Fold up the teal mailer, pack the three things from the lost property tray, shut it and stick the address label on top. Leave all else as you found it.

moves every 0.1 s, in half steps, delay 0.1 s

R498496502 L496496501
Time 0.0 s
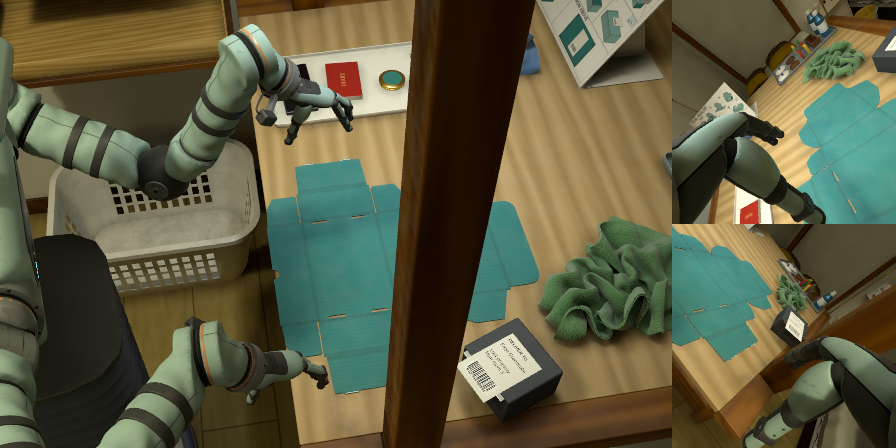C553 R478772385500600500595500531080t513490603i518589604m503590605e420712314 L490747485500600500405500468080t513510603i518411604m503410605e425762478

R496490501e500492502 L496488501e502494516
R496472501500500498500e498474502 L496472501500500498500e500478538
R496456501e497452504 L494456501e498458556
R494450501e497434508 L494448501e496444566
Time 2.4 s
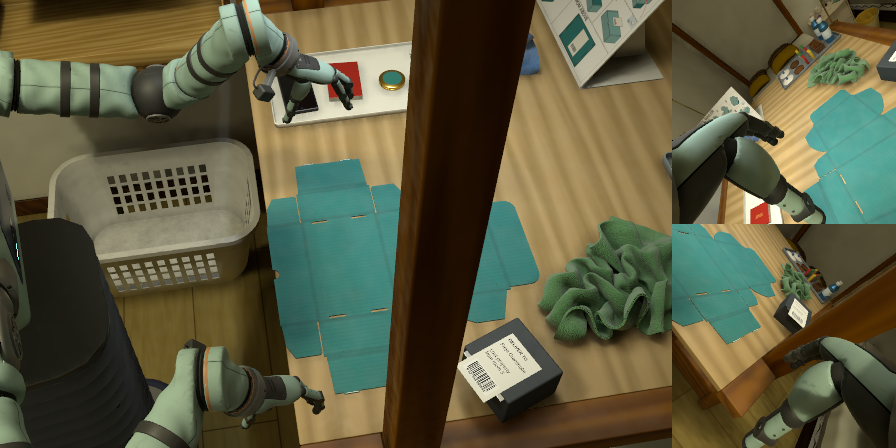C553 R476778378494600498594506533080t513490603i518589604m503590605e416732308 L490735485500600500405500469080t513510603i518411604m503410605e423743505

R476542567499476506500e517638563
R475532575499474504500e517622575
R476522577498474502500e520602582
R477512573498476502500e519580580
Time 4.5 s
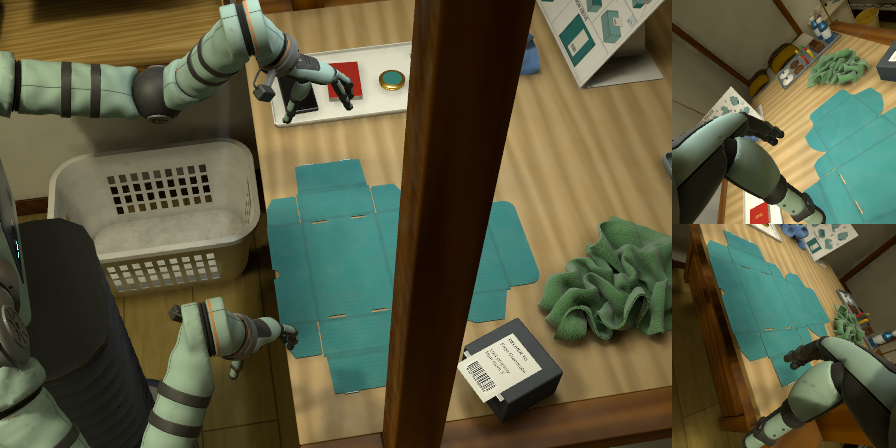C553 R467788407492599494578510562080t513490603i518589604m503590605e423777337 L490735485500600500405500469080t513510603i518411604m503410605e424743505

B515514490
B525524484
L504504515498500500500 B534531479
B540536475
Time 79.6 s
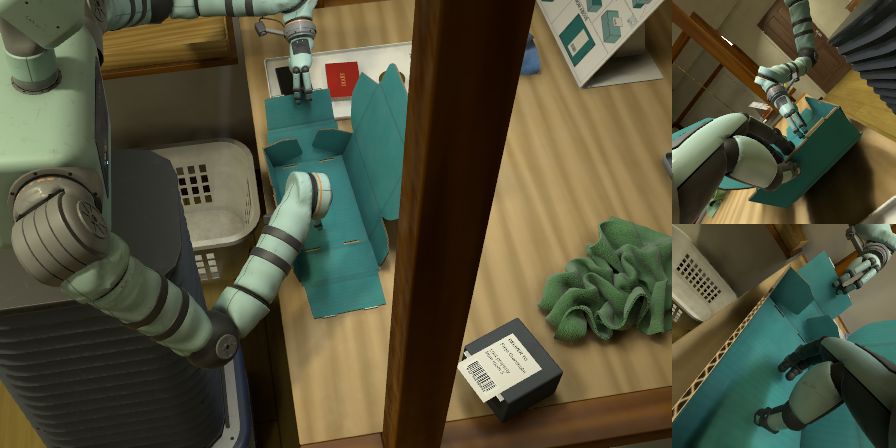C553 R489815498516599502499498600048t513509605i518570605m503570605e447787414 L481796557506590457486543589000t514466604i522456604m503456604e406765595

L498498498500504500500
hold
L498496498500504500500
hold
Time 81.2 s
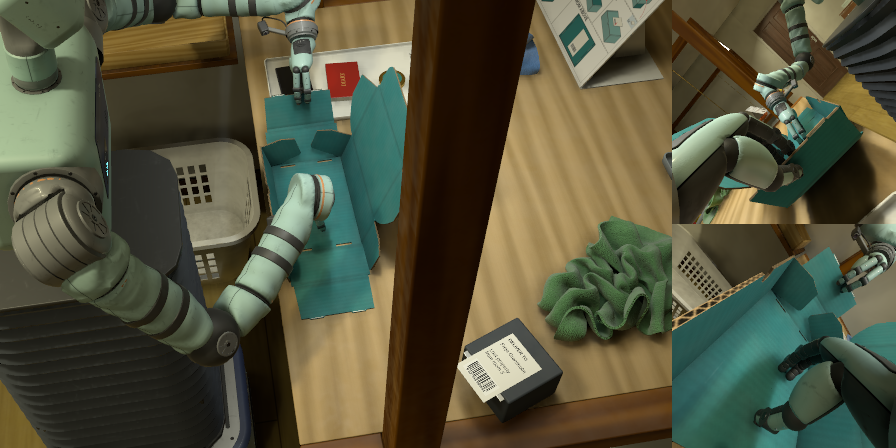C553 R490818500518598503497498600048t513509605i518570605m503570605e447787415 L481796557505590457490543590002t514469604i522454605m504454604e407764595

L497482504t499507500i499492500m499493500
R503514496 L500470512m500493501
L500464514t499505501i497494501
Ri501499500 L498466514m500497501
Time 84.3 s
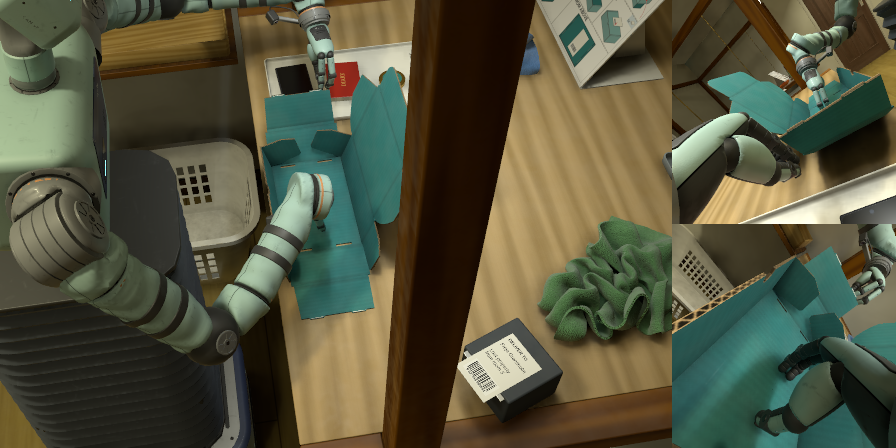C553 R490818500518598502497498600049t512508604i518570604m503570605e447787415 L493799568498591458454536581000t513465605i518457606m503456605e416761593

Ri500498501 L547520473497480530500t504470483i498521488m501511494
L549524461495480530500t504479490i498515493m501507497
L547526446496480528500t503490495i500507497m500503499
L540526427494484523500t502499499i500501500m499500500
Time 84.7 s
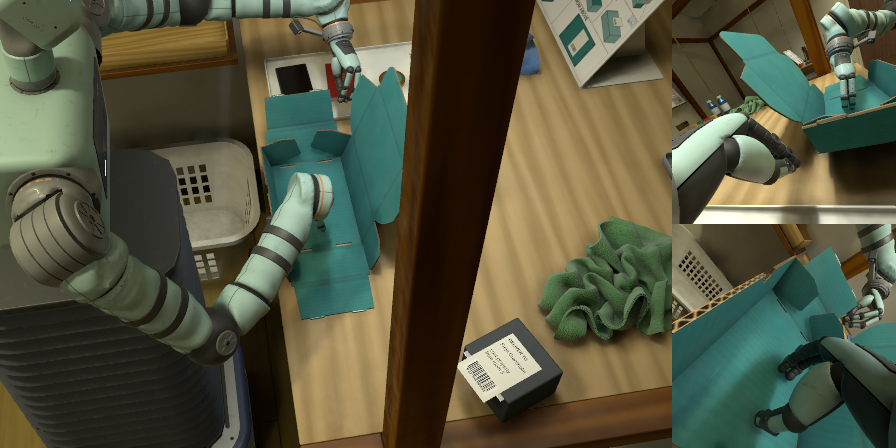C553 R490818500518598503497498600048t512508604i518569605m503570605e447787415 L503805560484587453435526571000t511460603i519459605m504457605e428761586

Ri500499500 L532524410495490519500t500502500i499500500m499500501
L523518400496498514500i499500500
L513514403495504507500m499500500
Rt505505501 L496502437499512496500
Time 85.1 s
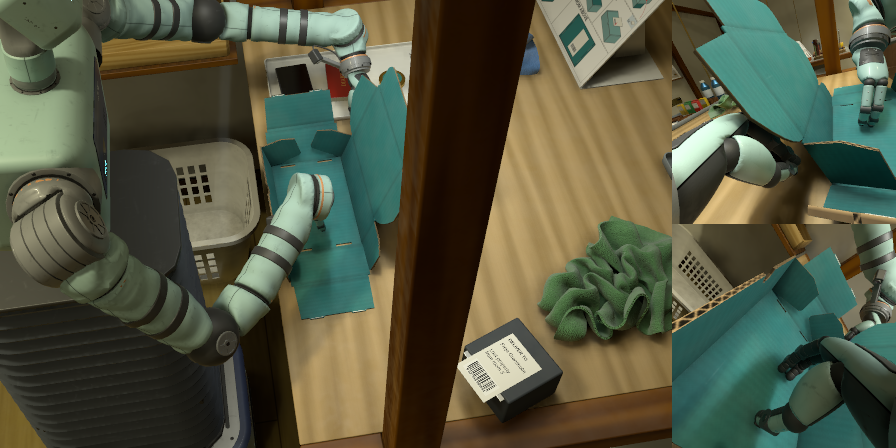C553 R490818500518598503497498600048t512509604i518570605m503570605e447787415 L508809540475582449431521569000t511463603i519458606m503457605e434765577

L482492471504520486500
Rt505505501i500499501 L477490488506526485500
L479490493506528485500m501500500
L481490493506528485500t502493497i499506498m501502499
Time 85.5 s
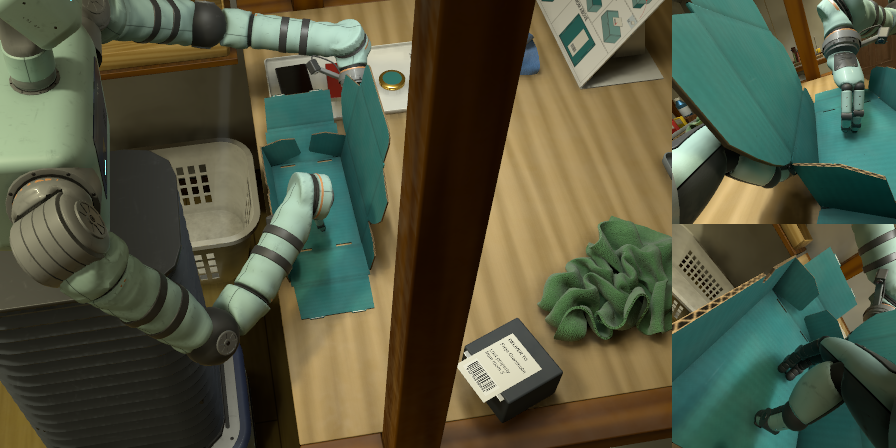C553 R490818500518598502497499600048t513509605i518569605m503570605e447787415 L505808536475586456444525579000t511463603i519458606m502457605e434766577

L481490493506526487500t504479489i498515492m501507496
L486492496505516493500t506467478i497524485m501512493
L496496499502504498500t507465476i497526483m501513492
L508502503497488506500t508468477
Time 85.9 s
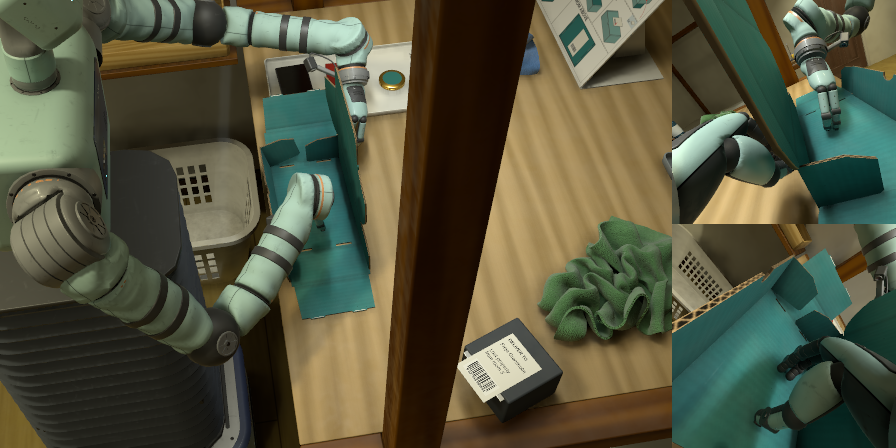C553 R490818500518598503496498600047t513510605i518570606m503570605e447787415 L502807535477590463459525588000t510458601i517461604m503457605e434765578

Ri499499499 L519506507492478513500t508468477
L527506510492474515500t507471479i498520488m500512493
Rt505504499 L526506516494472513500t505477485i499515492m500509495
L513496549497474508500t503484490i500510495m499507497
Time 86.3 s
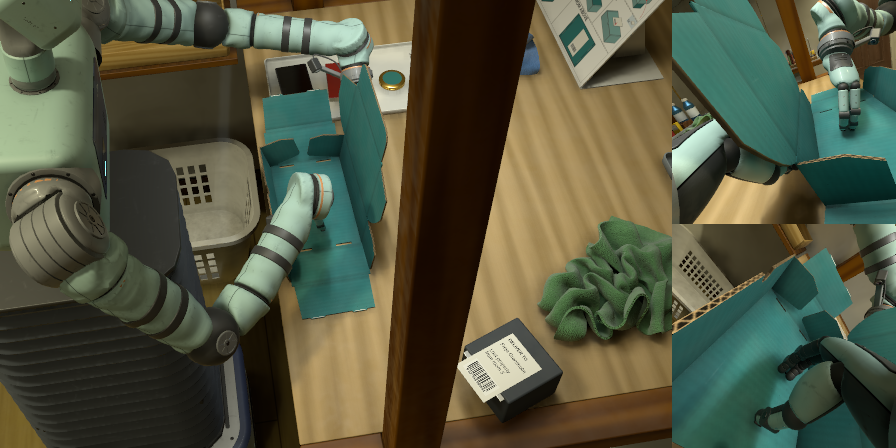C553 R490818500518598502497499600047t513510605i517569605m503570605e447787415 L506808537475586455443525578000t511458601i517463604m504457605e435765576

Rt504503499i500501500 L495484582502480502500t501491495i501506498m499504499
Rt504503500 L477478594503488494500t501499498i503501500m500501500
L468476592504498484500t501504500i504497501m501499501
L460478579506508477500t499503500m500500501
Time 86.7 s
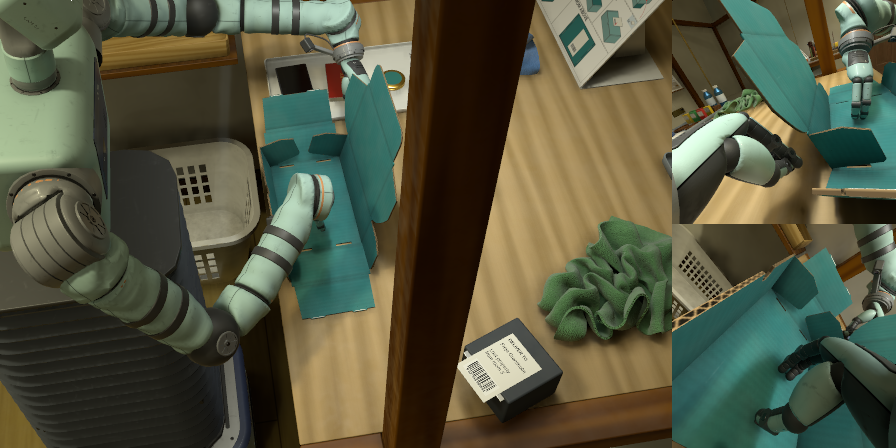C553 R490818500518598502497498600047t513509604i517569605m503570605e447787415 L504805554482586453434525571000t511459601i520462604m502457605e429764583

Rt504503501 L456480564506516475500t499502500e456488538
Ri501502501 L454482550506520473500
L456482538505520470500
L456486524504520472500
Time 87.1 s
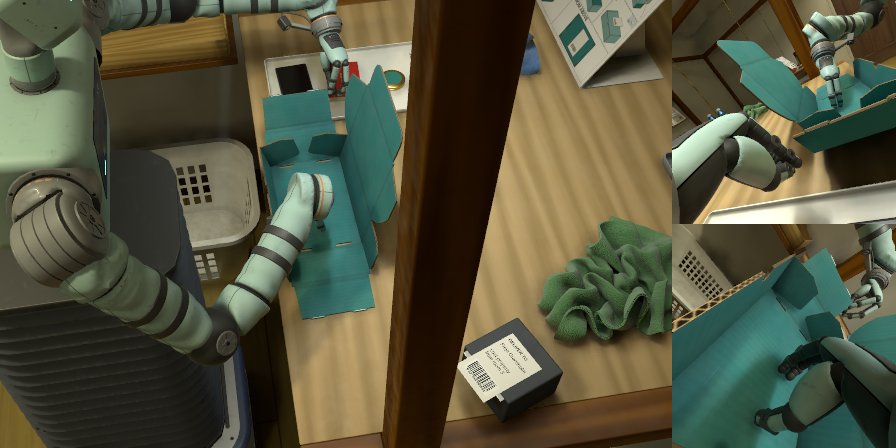C553 R490818500518598502497498600047t513509604i518568605m503570605e447787415 L494801569498591458451535580000t510462601i519462604m502456606e416762593

L455488513504518472500m501501499
Ri500503500 L455490503503518470500
L454490497501518470500
Ri500504500 L455492489501516470500
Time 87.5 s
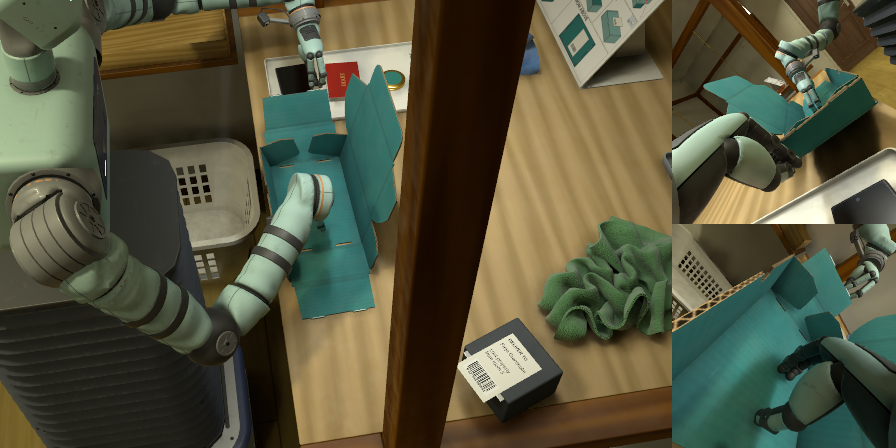C553 R490818500518598502497498600047t513509604i518569605m503570605e447787415 L486799571512591460469541586000t510462601i519462604m503456606e407763595

Rt504502500 L456492483503516470500
Ri501504500 L456492481503516468500
L460494484500514472500
Rt504502501i501504500 L475496490498508484500
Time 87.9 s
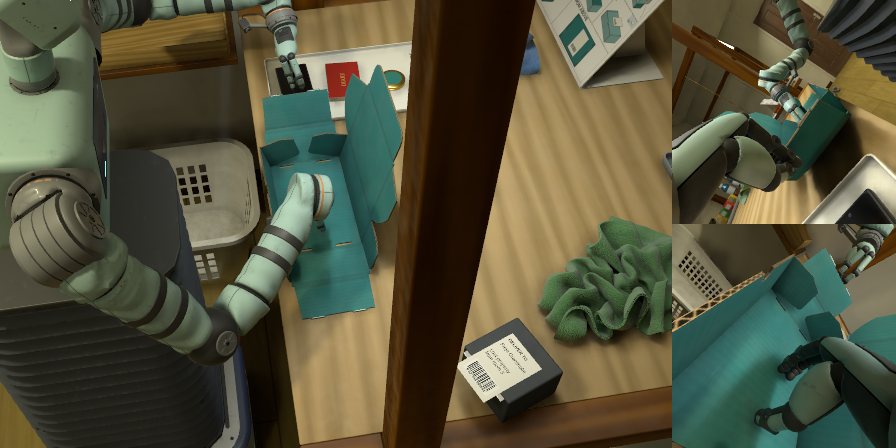C553 R490818500518598502497498600047t513510604i518569605m503570605e447787415 L475797567530586460492544589000t510462601i519462604m503456606e392768595

Rt503501501i501504500 L492498497499504494500
hold
L500498498
L501498494
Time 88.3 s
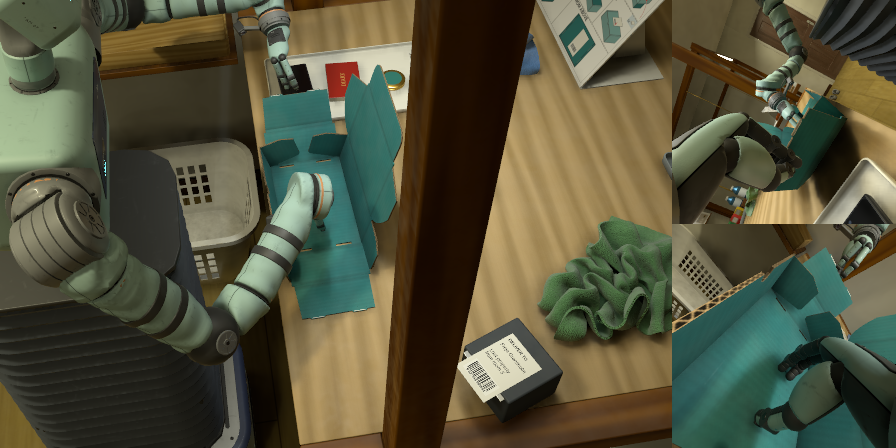C553 R490818500518598502497499600048t513509605i518570605m503570605e447787415 L474797567532585459494545589000t510462601i520462604m503456606e391769595

L500500484t500507502i502492503m500494501
L498504475t500521503i502480505m499482502
Ri500502500 L496512487500498502500t500529502i502470503m498473501
L496518499t501525500i500476501m499478499
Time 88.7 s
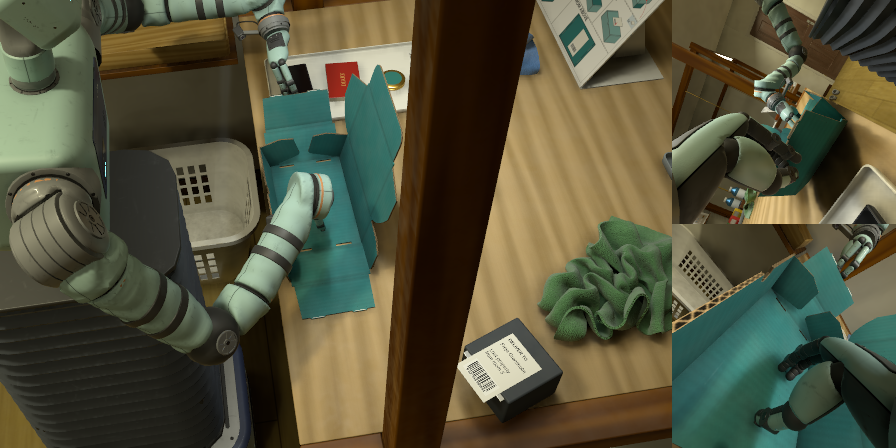C553 R490818500518598502497499600048t513509605i518571605m503570605e447787415 L474799564532585459494545589020t510477604i521447608m502442607e390770594

L502506484496500499500t501515499i499482498m502485497
L508486463492502497500t501506500i498490498m503491497
L510474451492502497500m502496498
Rt503501500 L510472451494502499500t501500501i498498498m500501500
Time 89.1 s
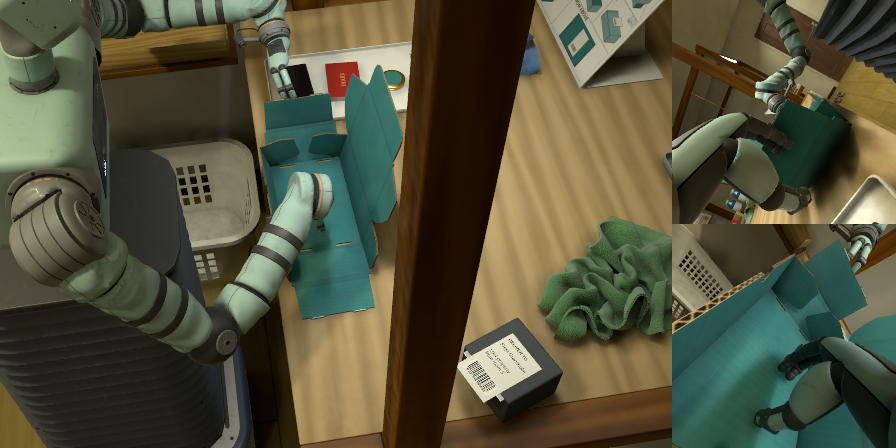C553 R490818500518598502497499600048t513509605i518571605m503570605e447787415 L475798559533583455495549587050t511492603i520431607m503427604e391772592

Ri500501500 L512478451492502499500m500503501
Ri500501501 L512484447490504498500m500503501
L510492445492502499500t501500501m500502501
L510500445
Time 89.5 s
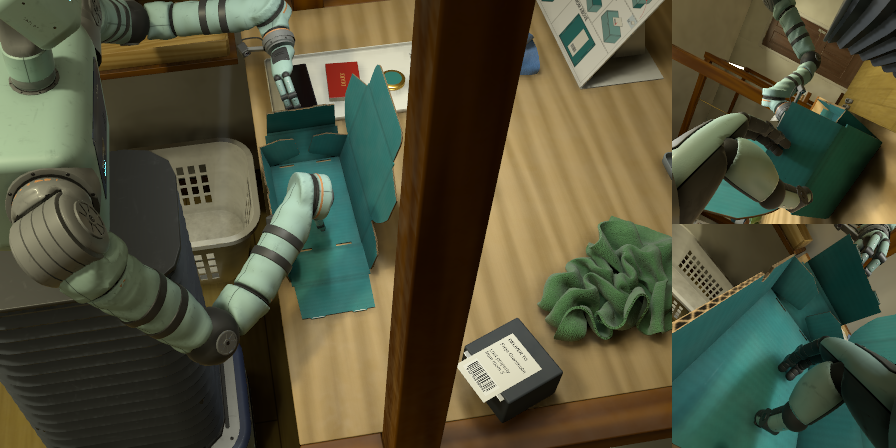C553 R490818500518598503497498600048t513509604i518570606m503570605e447787415 L477794546532580450497554584048t512491604i518431606m503430605e394775589

Ri500501500 L510510445502500500500t501500500
L510520447506498501500
L508532451510496502500i499500500
L506536458510498502500m500499500
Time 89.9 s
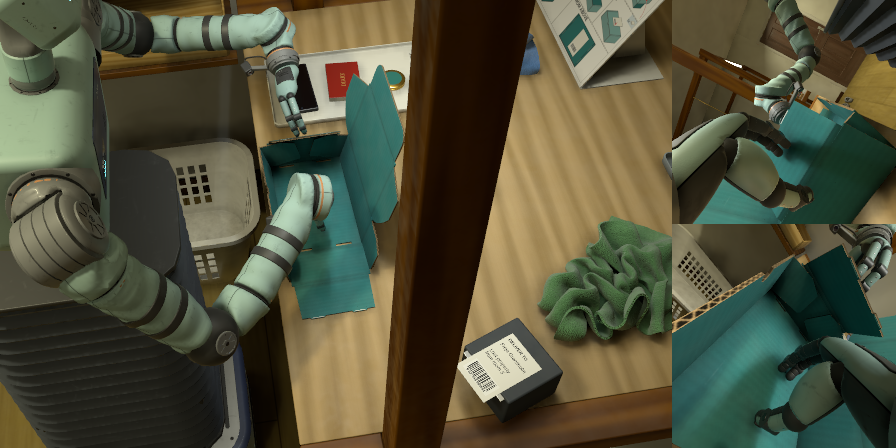C553 R489818500518598503497498600048t513509604i518570606m503570605e447787415 L479798536532582452496552585048t512491604i518431606m503431606e396778586

L504524476506498501500i499499499
Ri499500500
Ri499500500 L500500498502500500500
Ri500499500 Li501500500
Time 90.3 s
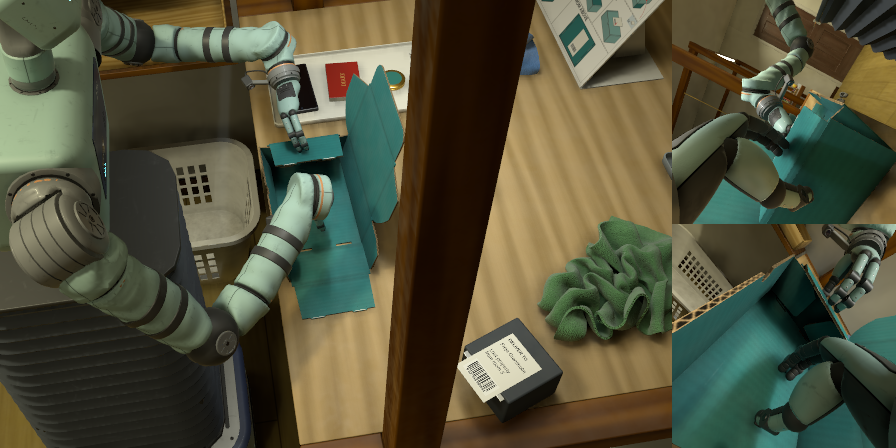C553 R489818500518598503497498600048t512509604i517570605m503570605e447787415 L480802532532583455494549587049t512491604i517430605m503430606e396781583

L502500498502500498500t500497501i501503501m500503500
L507506497509498493500t500495500i501506501m500505500
Rt504501501 L511512494516498486500t500495500m500505500
L513514494519498483500t500496500i500505500m500506500
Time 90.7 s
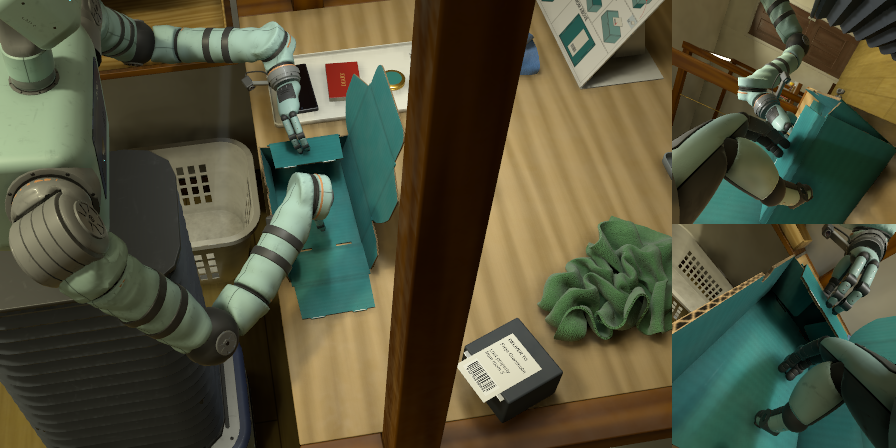C553 R489818500518598503497498600049t512509604i517570605m503570605e447787415 L481803532536584459496545589044t513488605i518431605m503433606e396781583

L513516494521496483500t500496500i500500499m500506500
L515522496525492484500t500496500i501500500m500506500
L514528500524490486500t500500499i501501500m500501500
L514528500518494491500t500494499i501507501m500504500
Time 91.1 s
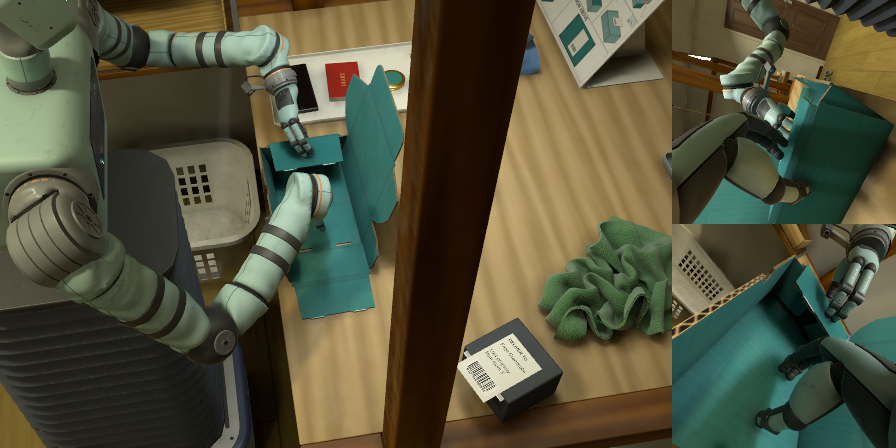C553 R489818500519598502497498600048t511509605i517570605m503570605e447787415 L483804532550582474497531595042t513485605i517425605m503435605e394783580

R505514497502500502500t507500500i501499500
Lt500494500i501511501m501505500
Rt508500500
Ri501499500 Lt500495499
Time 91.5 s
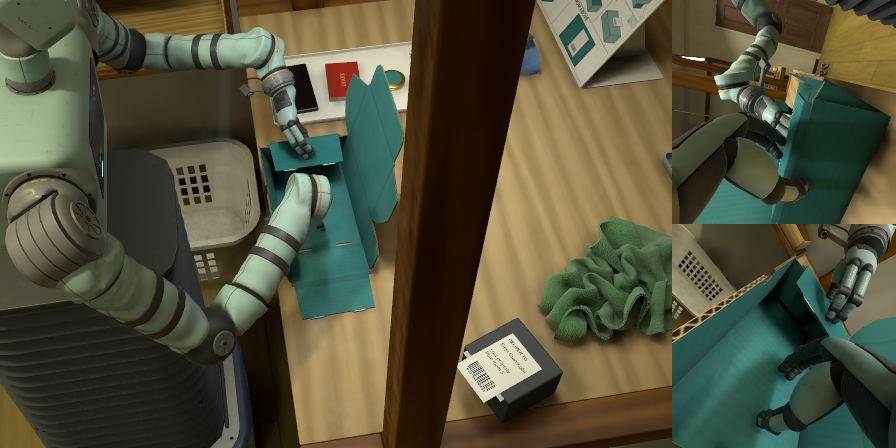C553 R489818500518598503496498600048t511509604i517570605m503570605e447787415 L483804532552581475498530595042t513483604i516424605m502434605e393784580

Rt508500500
Rt509500500
hold
Rt509500500i501498500
Rt510500500
hold
L512522500
Rt510500501 L512518500
hold
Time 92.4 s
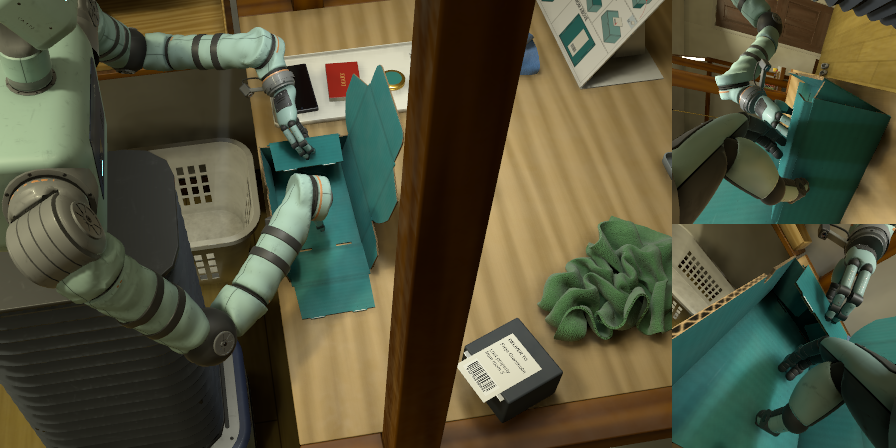C553 R489818500518598503496498600048t512509604i518570605m503570605e447787415 L483804532552582475498530595042t513483604i516424605m503434604e393784580

Rt510500501 L512518500
hold
Ri500498500
L512518500508496503500
hold
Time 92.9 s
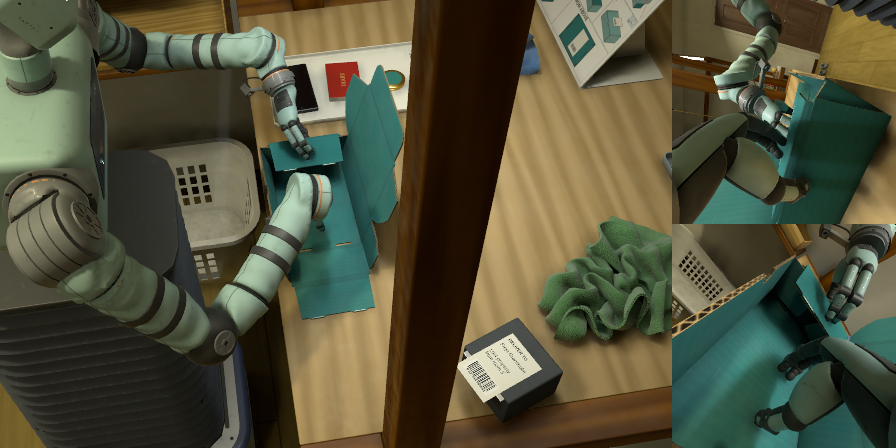C553 R489818500518598502496498600048t512509605i518570605m503570605e447787415 L483804532552582476498530595042t514483604i516424605m503434604e393783580

hold
R516490462504500503500t506502500i500496500m500497500
R530468426507500505500t502504500i500494500m500495500
R540456411513500508500t496504500i500495500e506486432
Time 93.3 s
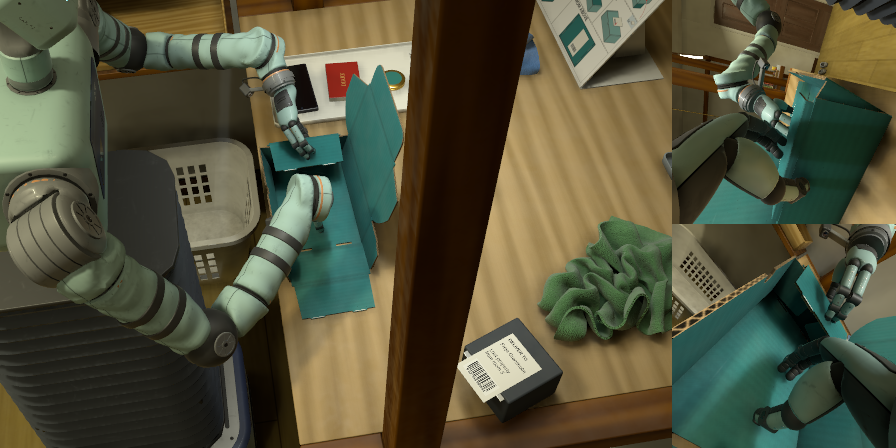C553 R491816494518598503496497600045t518510605i518568605m503568605e448786409 L483804532552582476497529596041t514483604i516424605m503434604e394783580

R543458407514500512500t495504500i500495500m500495500e506482434 L508518499
R545462408516502515500t497504500i500495500m500495500e506478436
R549464408518502515500t499504500i500495500m500495500e507476440 Lt500494499
R556470410520502517500t500505500i500495500m500495500e512476451 Lt500492499i502512500m501506500
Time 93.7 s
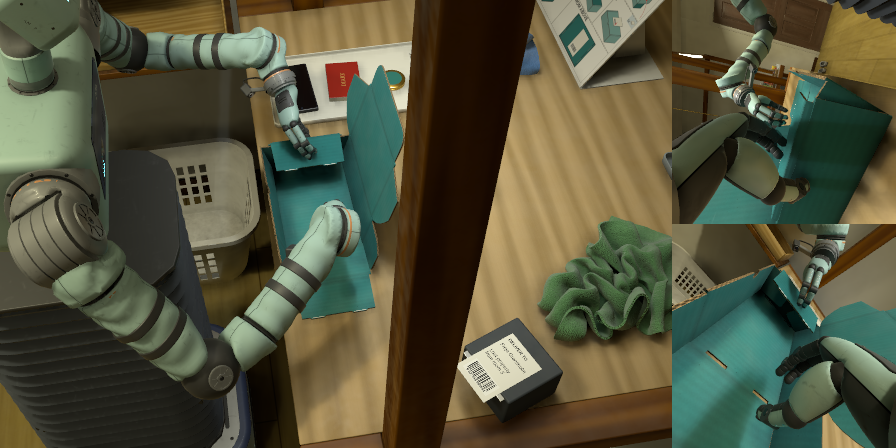C553 R500807475509598515498485599034t513515605i518561605m503562605e449781395 L484804532552582477497529596041t514483604i516425605m503435604e393783580

R564480415521502521500t500505500i500495500m500495500e517474468
R571496432522502526500t500505500i500495500m500495500 L506518501506500503500t500490499i502514500
R576512455522502526500t500505500i500495500m500495500
R566532494520502525500t500505500i500495500m500495500 Lt500488498i501515500m500507500
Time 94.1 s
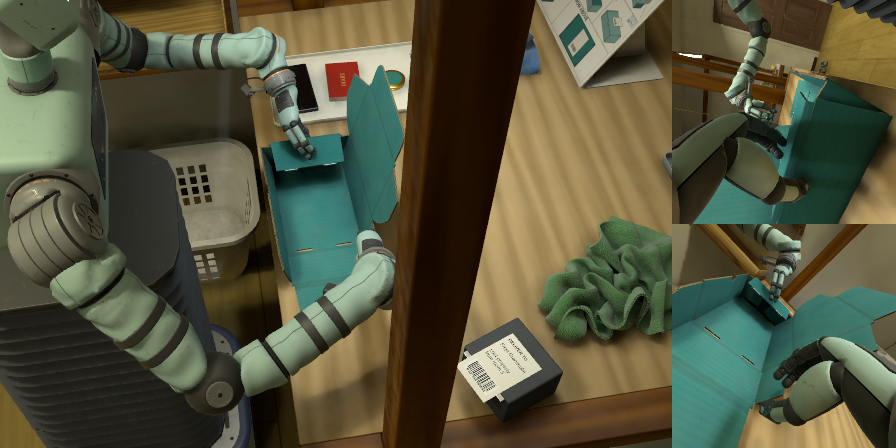C553 R513804459493595531503469595023t513520605i518555605m503556605e456775393 L484804532552582477497529596041t514483604i516425605m503435604e394783580

R548548532517502523500t500505500i500495500m500495500 Lt500487497i501516499
R516554565508502513500t500505500i500495500m500495500 Lt500486497m500508499
R488548577t500506500i500495500m500495500 Lt501485497i502517499m501508499
R486528552t500506500i500495500m500495500 Lt501484496i502518499
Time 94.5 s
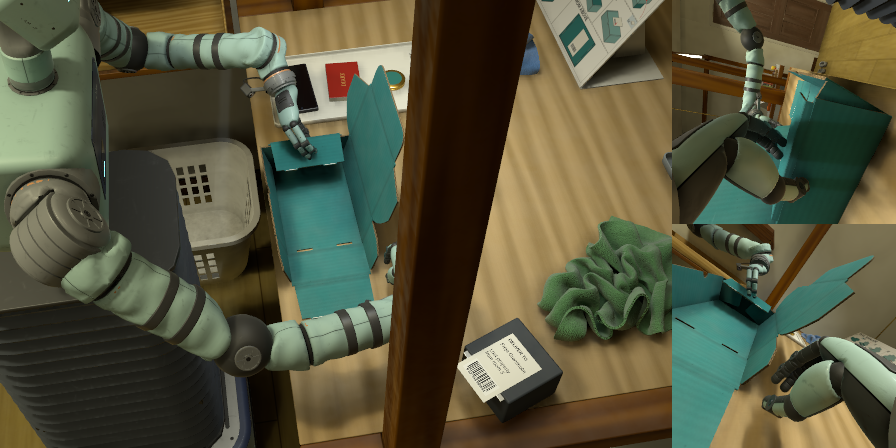C553 R520812465481589541508459591013t513525605i518550605m503551605e462773405 L484804532552582477497529596040t513483604i516425605m503435604e393783580

Rt499506500i500495500m500495500
Rt499506500i500495500m500495500 Lt501482496i501519499m501509499
R500500500t500506500i499495500m500495500
Rt500503499i499498499m500499500
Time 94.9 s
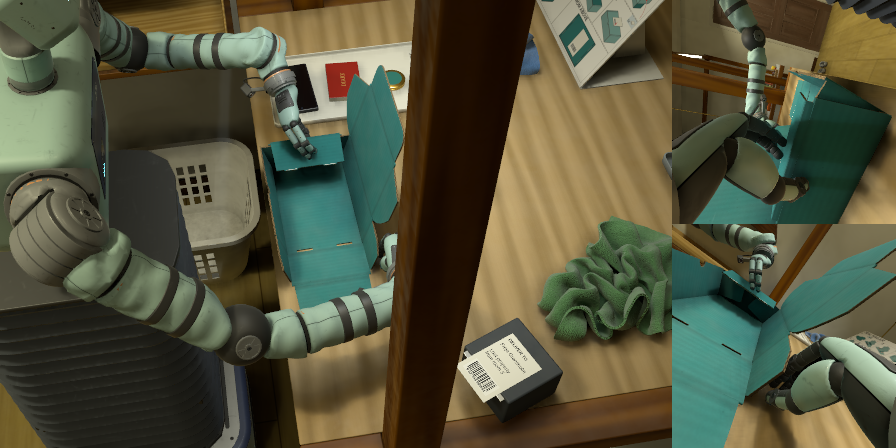C553 R518816472481590540508460591000t512532605i518544606m503544605e461775409 L484804532552582477497529596040t514482604i516425605m503435604e394783580

Rt502518493i498488495m501494497
Rt503528486i498481491m501490495
Rt504527487
R504502501t504518492i500490495m500495498
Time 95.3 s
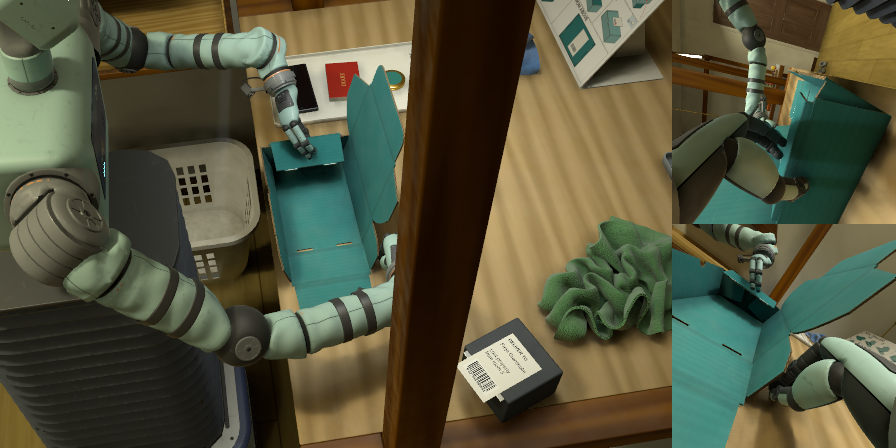C553 R518816472481590540508460591000t511536604i516540605m504541604e461775409 L484804532552582477497529596040t514482604i516425605m503435604e394783580

R506502503t502506497i501499499m499499499
Rt501500500i501502501m499500501
Rt501501499m499500500
R502500498i499499500
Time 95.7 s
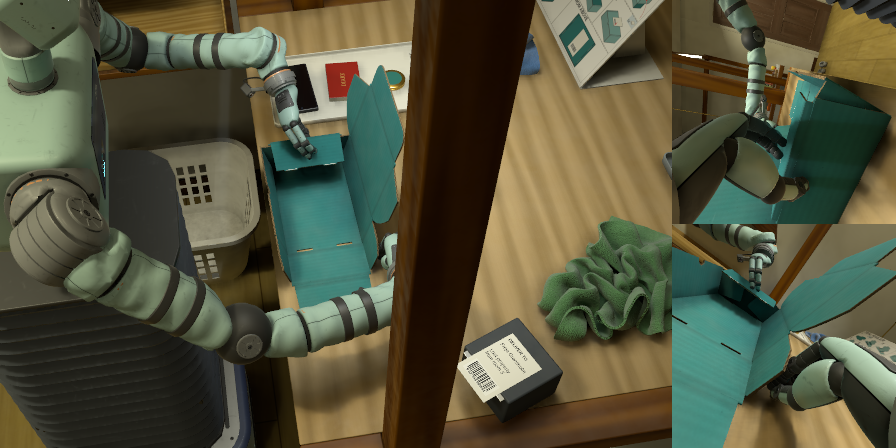C553 R518816472481590540508460591000t511537604i519542605m503542605e461775409 L484804532552582477497529596040t514482604i516425605m503435604e394783580

Rm500499499
R490500498504500499500
R466500499509502495500i500498499
R447498500514502488500
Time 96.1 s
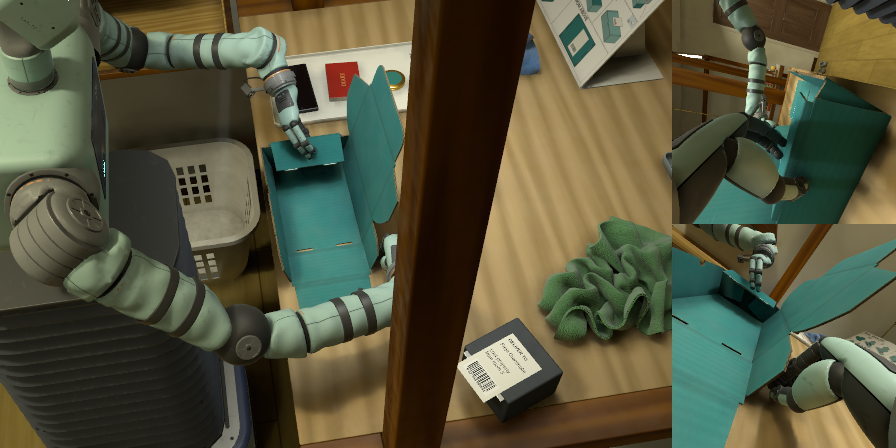C553 R517816472483589542508458591000t511536603i519542606m503542605e457778406 L484804532552582477497529596040t514482604i516425605m503435604e394783580

R441492501519502483500m501499500
R443490505518502476500
R451492515514500472500t501503499
R459494528509498469500
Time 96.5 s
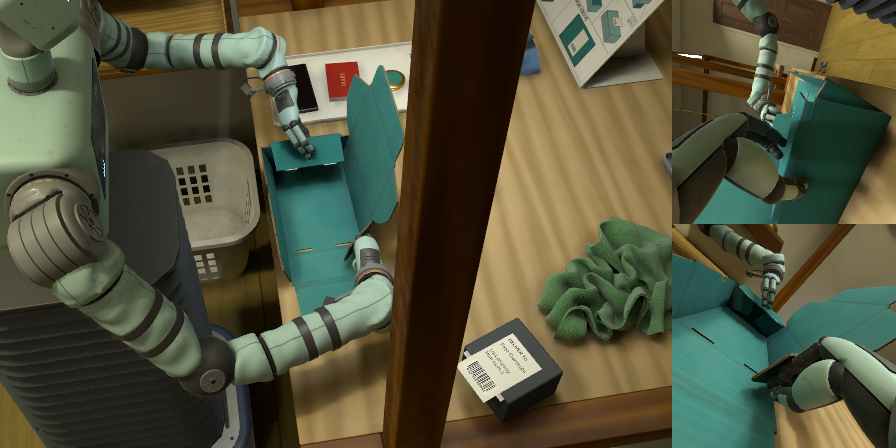C553 R506815473495586552504449586000t512536603i519542605m503542605e445786401 L484804532552582477497529596040t514482604i516425605m503435604e394783580

R466494537503500468500m500498499
R475496545497500469500
R486498554490502470500
R499500559488502476500i499498499
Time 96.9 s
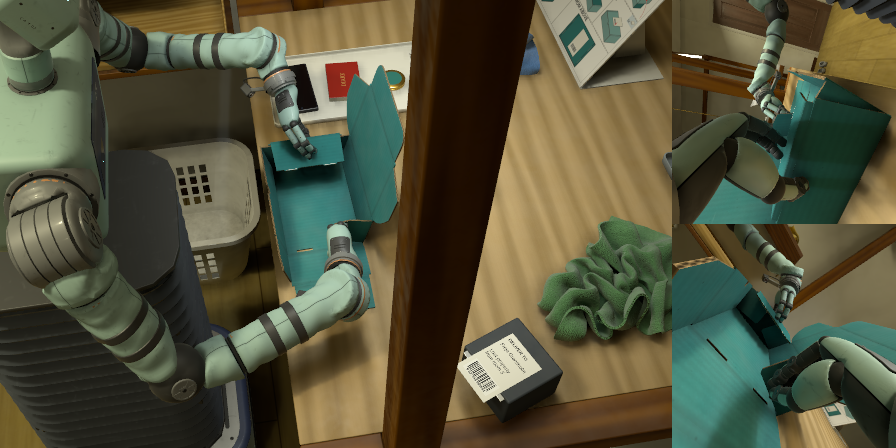C553 R499814480515583553491447585000t512536603i519542605m504541605e434792403 L484804532552582477497529596040t513482604i516425605m503435604e394783580

R514506557490502484500e516498531
R520506543495502491500e526492518
R513504520
R507500505498500498500
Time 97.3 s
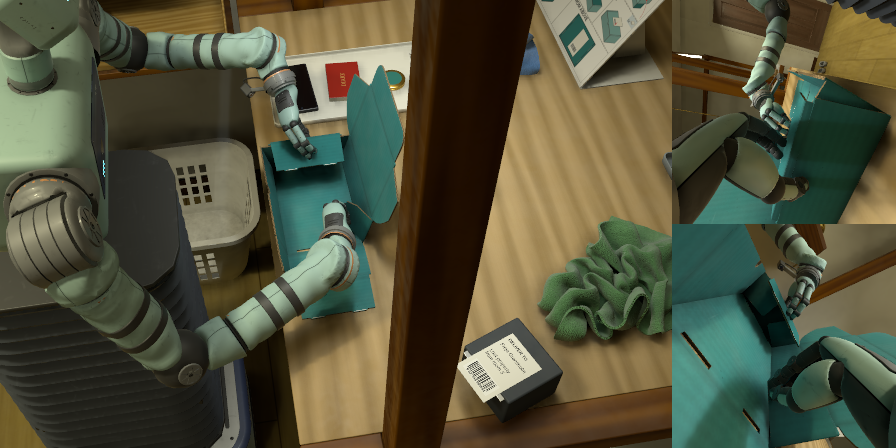C553 R500815492527584547486455588000t512536604i519542605m504541605e436792409 L484804532552582477497529596039t513482604i516425605m503435604e394783580

hold
hold
hold
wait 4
R496498487501500504500
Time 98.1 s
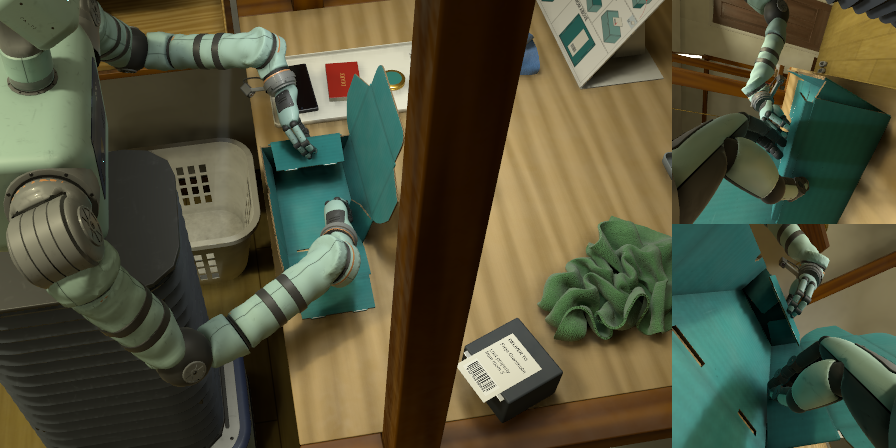C553 R501815492528584547485456588000t512536604i519542605m504541605e437792409 L484804532552582477497529596039t513482604i515425605m503435604e394783580

R485494463505500509500
R486492445508498513500
R500496437513496520500
R515500440512496528500
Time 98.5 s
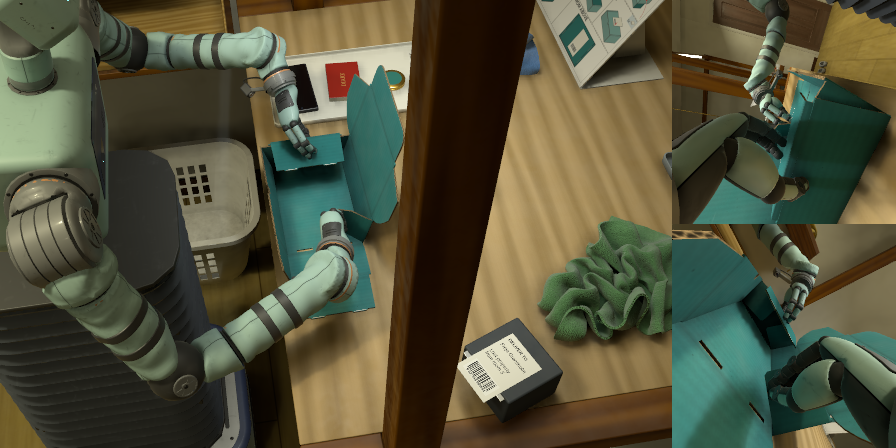C553 R498813482519583552489449585000t512536604i519542605m504541605e434792401 L484804532552582477497529596039t513482604i515425605m503435604e394783580

R531502442507498531500
R521502441499500520500
R483496437491502495500
R452492432486504476500
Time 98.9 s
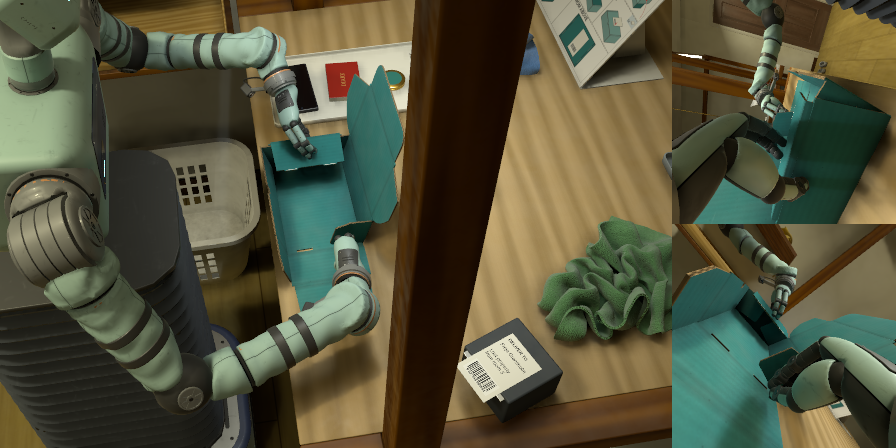C553 R499813469510585552495448585000t512536604i519542605m504541605e435789393 L484804532552582477497529596039t513482604i516425605m503435604e393783580

R438492430484504469500t500503499
R431494435486502472500e403506447
R421498445488502476500
R411502462493500483500
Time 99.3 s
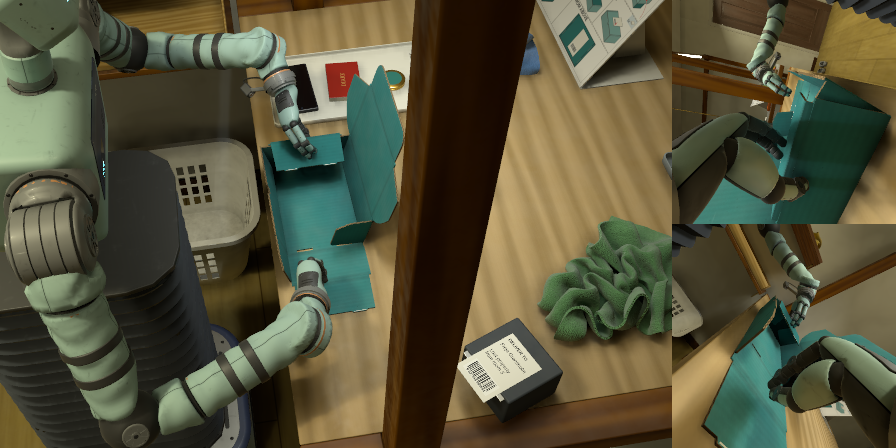C553 R487812456528586543488459590000t512536603i519542605m504541605e420790383 L484804532552582477497529596039t513482604i515425605m503435604e394783580

R405508485
R420516520498500500500e422506510
R458520562e465522545
R499518575502498502500e508526552
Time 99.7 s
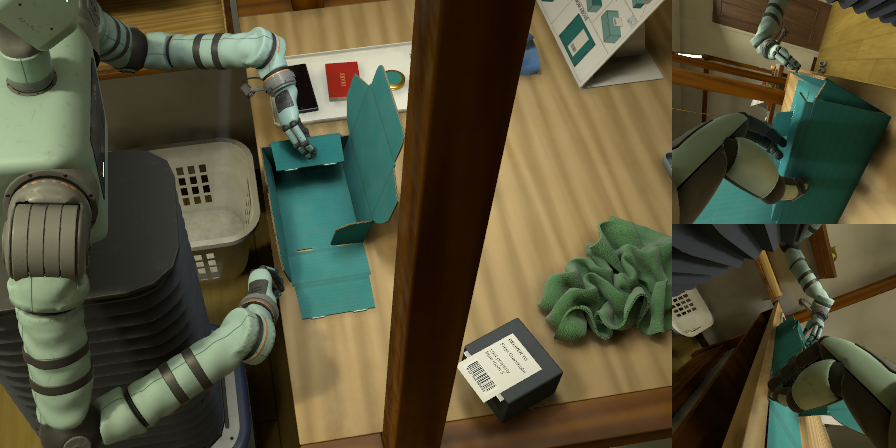C553 R468815456533585540486462591000t512536603i519542605m504541605e399790379 L484804532552582477497529596039t513482604i515426605m503435605e394783580

R534508552507496505500e543518535
R554498529513496510500e564508520
R560492519518494517500e571502515
R557490523519494523500
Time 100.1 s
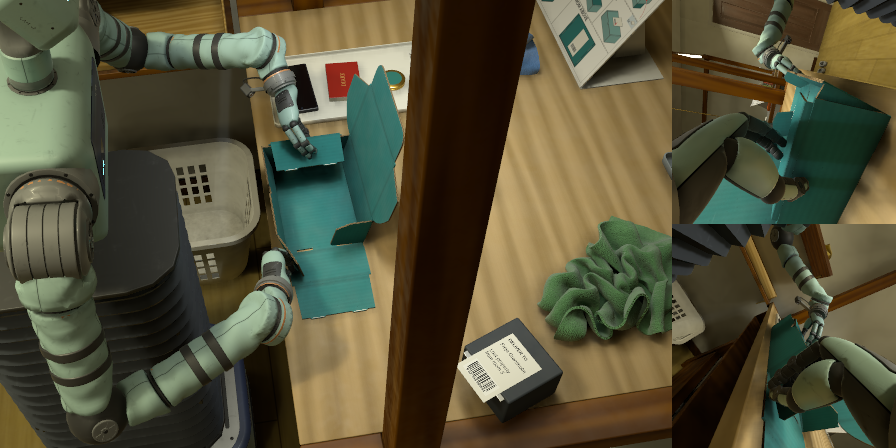C553 R477816467525584549486453587000t512536603i519542605m504541605e411794388 L484804532552582477497529596039t513482604i515426605m503435605e394783580

R548490532514498528500
R536492540507500533500
R523494546501500535500
R512496550495500534500
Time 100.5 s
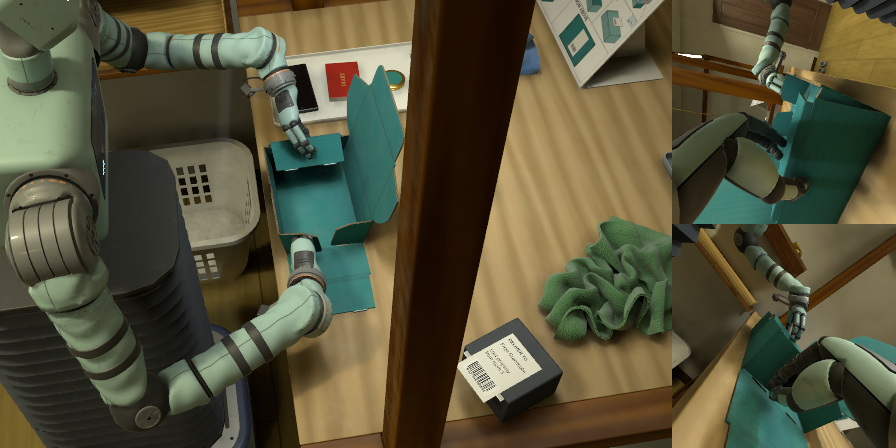C553 R484814475504583555497445584000t512536603i519542605m504541605e425793393 L484804532552582477497529596039t513482604i515426605m503435605e394783580

R500498551489500531500
R486500550488500526500
R473504546489500519500
R470504534494500511500
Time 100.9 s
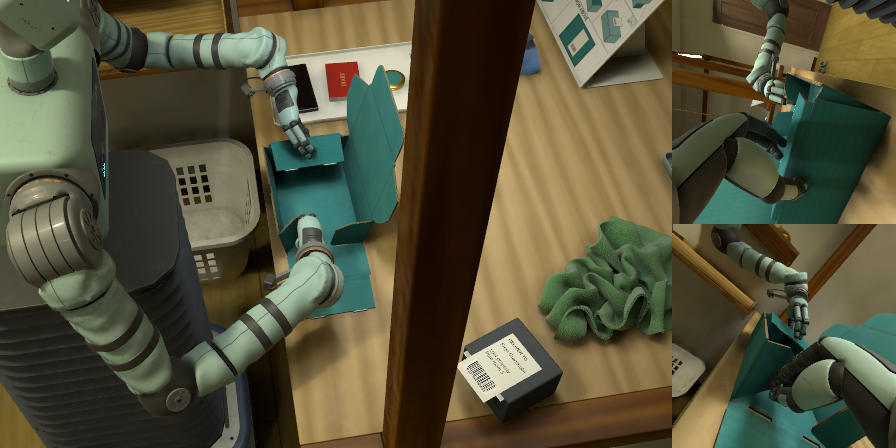C553 R481814485488587549506452587000t511536604i518542605m504541605e432792397 L484804532552582477497529596039t513482604i515426605m503435605e394783580

R485500516497500506500
hold
R502500500
hold
hold
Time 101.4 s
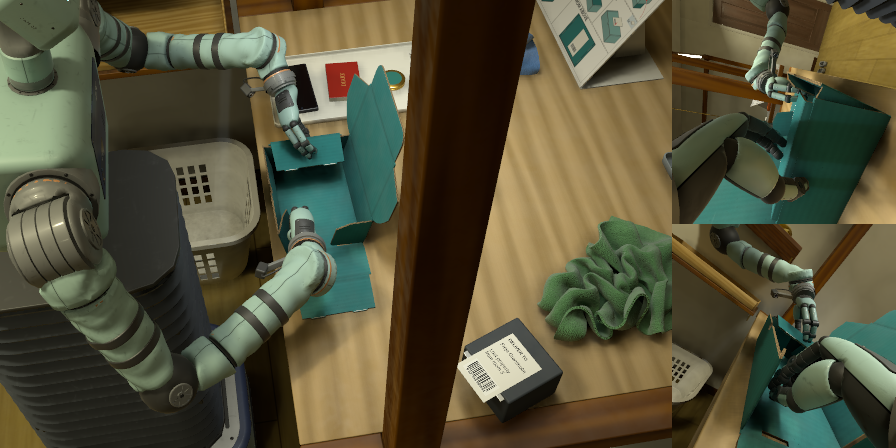C553 R478815488485587547508454588000t511536604i519542605m504541605e432792399 L484804532552582477497529596039t513482604i515426605m503435605e394783580

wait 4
R512498490502500498500
R531494470505500493500
R537494455509500483500e492498485
R526496447512502476500e471506481
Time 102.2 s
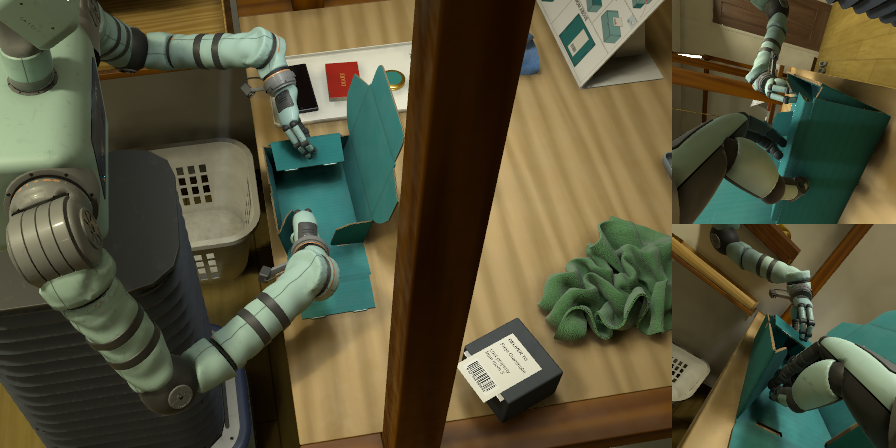C553 R482814484489586549506451587000t511536604i519542605m504541605e432792396 L484804532552582477497529596039t513482604i515426605m503435605e394783580

R509500445510502471500
R495504439507500469500
R492504446502500474500
R496502473500500488500
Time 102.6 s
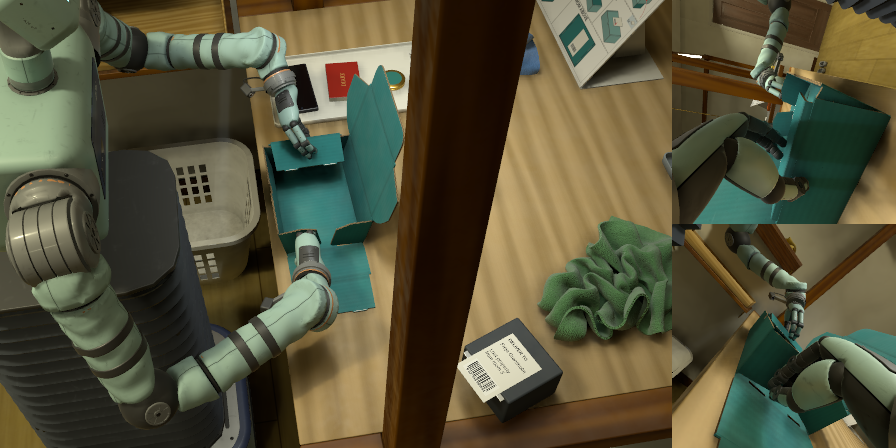C553 R483814471508583555495446584000t511536604i519542605m504541605e421793390 L484804532552582477497529596039t513482604i515426605m503435605e394783580

hold
hold
hold
R502500500500500500500
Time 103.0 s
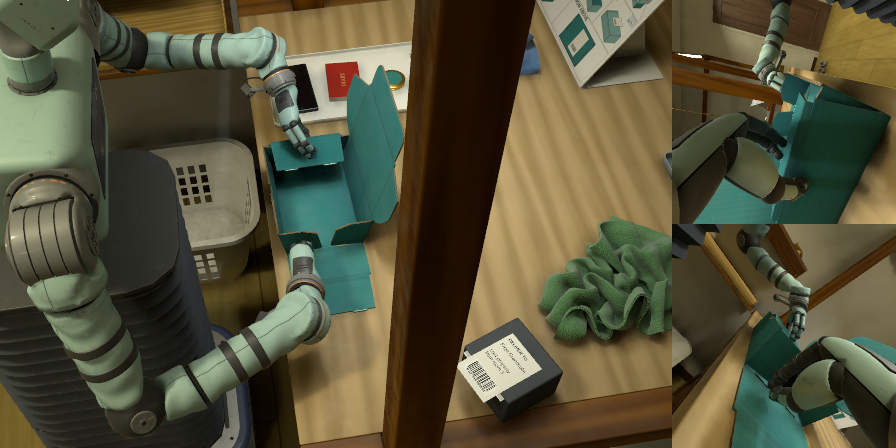C553 R483815469511583555493446584000t511536604i519542605m504541605e421793389 L484804532552582477497529596039t513482604i515426605m503435605e394783580

R505496497503502505500t500499500i500502501m500502501
R506488487509508518500t500482503i503519504m499519504
R507484479514512528500t500461502i503537502m499539503
R508484477516512531500t500456499i501543498m500540500
